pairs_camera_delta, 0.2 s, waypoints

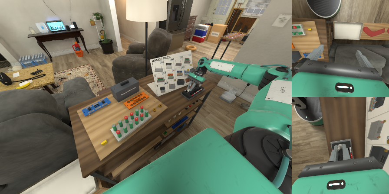R 346 -65 794, -31 81 49, -59 -57 57, 15. L -472 116 213, 0 71 71, -89 33 -33, 110. Base. Head -28 45. Camera 600, 0 -71 -71

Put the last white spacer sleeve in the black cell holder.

R: position x=+0 y=+15 z=+15 rotation rx=+0.2 ry=+0.1 rz=+0.0 grip=-8 | L: position x=+0 y=+0 z=+0 rotation rx=+0.1 ry=+0.0 rz=+0.0 | head pan=+0.1 tilt=+0.0
